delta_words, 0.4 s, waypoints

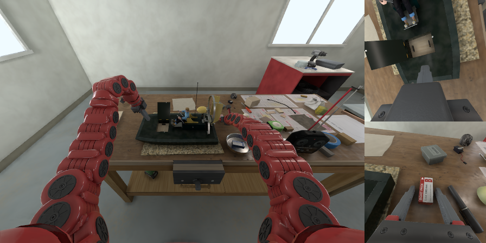R 303 599 719, -2 61 79, 100 0 3, 55. L -211 479 576, 23 95 20, -16 24 -96, 0. Camera 613, 0 66 75, 100 0 0

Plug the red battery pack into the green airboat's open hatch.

R down 5 away 1 tipaway 0 close 55 L down 1 away 2 tipaway 0
